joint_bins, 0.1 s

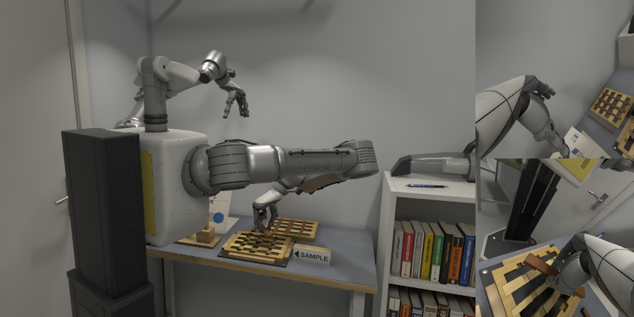R joints 80 48 -96 95 -49 63 81, 463 -72 95, -2 1 -100, -79 62 2, 7, tips 16 34 133, 18 66 135, 7 48 67, -11 47 60. L joints 99 65 -53 122 86 -100 78, 571 153 501, 0 0 -100, -100 0 0, 104, tips 9 10 133, 25 -112 135, 6 -113 135, -11 -113 131. Torso joints 695. Base. Camera -499 -770 602, 74 64 -20, 65 -76 -1

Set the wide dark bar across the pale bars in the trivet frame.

127 131 126 135 124 108 149 0 128 128 128 128 128 128 128 128 128 128 128 128 128 128 128 128 128 128 128 255 128 128 128 128 128 128 128 128 128 128 128 128 128 128 128 128
